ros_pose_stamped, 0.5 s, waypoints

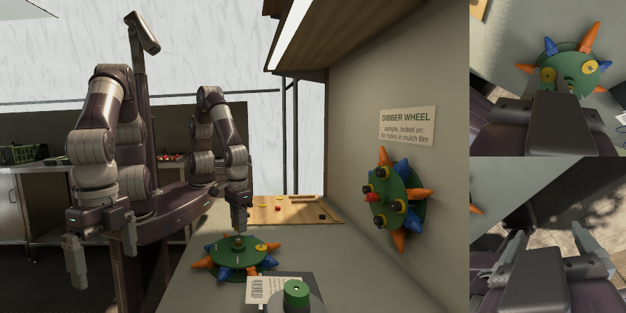R 229 -402 147, 1 0 -100, 0 -100 0, 94. L 338 -35 79, 0 1 -100, 80 -60 0, 31. Base. Camera 634 -662 403, -43 89 -15, 90 43 -4
right_pose: {position: {x: 0.2293, y: -0.4025, z: 0.1468}, orientation: {x: 1.000, y: 0.001, z: 0.003, w: 0.002}}
right_gripper: {position: 0.0940}
left_pose: {position: {x: 0.3379, y: -0.0349, z: 0.0787}, orientation: {x: -0.896, y: -0.444, z: -0.002, w: 0.003}}
left_gripper: {position: 0.0314}
base: {forward: 0.0000, left: 0.0000, turn_left: 0.000}

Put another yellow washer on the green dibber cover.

right_pose: {position: {x: 0.2299, y: -0.4014, z: 0.1471}, orientation: {x: 1.000, y: 0.000, z: -0.001, w: 0.000}}
left_pose: {position: {x: 0.3372, y: -0.0366, z: 0.0726}, orientation: {x: -0.896, y: -0.444, z: 0.000, w: 0.002}}
left_gripper: {position: 0.0000}
base: {forward: 0.0000, left: -0.0004, turn_left: 0.000}
